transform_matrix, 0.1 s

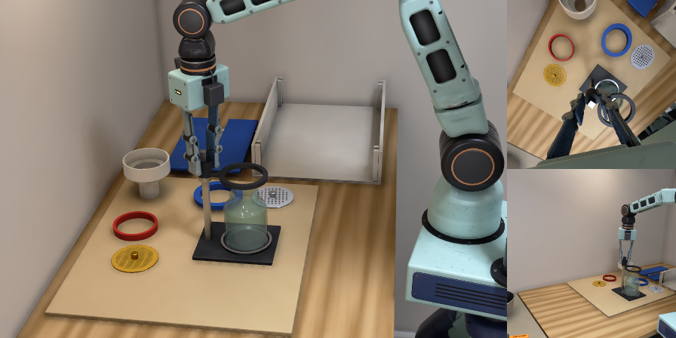R 502 106 195, 1 1 -100, -45 -89 -1, 30. Camera -86 1321 913, 33 -81 -48, -93 -36 -3
matrix: 0.893 -0.449 0.005 0.502 -0.449 -0.893 0.006 0.106 0.002 -0.008 -1.000 0.195; gripper: 0.030

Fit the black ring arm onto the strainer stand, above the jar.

matrix: 0.893 -0.450 0.003 0.502 -0.450 -0.893 0.006 0.106 0.000 -0.006 -1.000 0.195; gripper: 0.043
